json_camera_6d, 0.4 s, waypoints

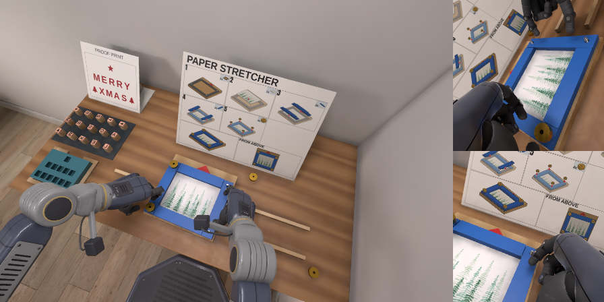R -15 152 604, -42 29 86, 35 -82 45, 48, tips 12 2 124, 15 86 124, 6 43 74, -10 40 66, -22 39 59. L -221 144 598, -3 45 89, -83 48 -27, 19, tips 17 -23 107, 17 -71 108, 7 -43 74, -10 -40 66, -21 -39 59. Base. Camera 1470, 4 -47 -88
{"right": {"position": [-0.015, 0.152, 0.604], "rotation": [-0.837, -0.491, -0.241, 0.352, -0.821, 0.450], "gripper": 0.048, "thumb": [0.012, 0.002, 0.124], "index": [0.015, 0.086, 0.124], "middle": [0.006, 0.043, 0.074], "ring": [-0.010, 0.040, 0.066], "little": [-0.022, 0.039, 0.059]}, "left": {"position": [-0.221, 0.144, 0.598], "rotation": [0.549, 0.754, -0.360, -0.835, 0.479, -0.270], "gripper": 0.019, "thumb": [0.017, -0.023, 0.107], "index": [0.017, -0.071, 0.108], "middle": [0.007, -0.043, 0.074], "ring": [-0.010, -0.040, 0.066], "little": [-0.021, -0.039, 0.059]}, "base": [0.000, 0.000, 0.000]}

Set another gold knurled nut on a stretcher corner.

{"right": {"position": [0.032, 0.164, 0.560], "rotation": [-0.899, -0.421, -0.122, 0.369, -0.878, 0.306], "gripper": 0.027, "thumb": [0.016, 0.018, 0.107], "index": [0.017, 0.074, 0.108], "middle": [0.006, 0.043, 0.075], "ring": [-0.010, 0.040, 0.066], "little": [-0.022, 0.039, 0.060]}, "left": {"position": [-0.271, 0.107, 0.555], "rotation": [0.581, 0.772, -0.256, -0.811, 0.575, -0.107], "gripper": 0.019, "thumb": [0.018, -0.023, 0.106], "index": [0.017, -0.071, 0.108], "middle": [0.007, -0.043, 0.074], "ring": [-0.010, -0.040, 0.066], "little": [-0.021, -0.038, 0.059]}, "base": [0.000, 0.000, 0.000]}
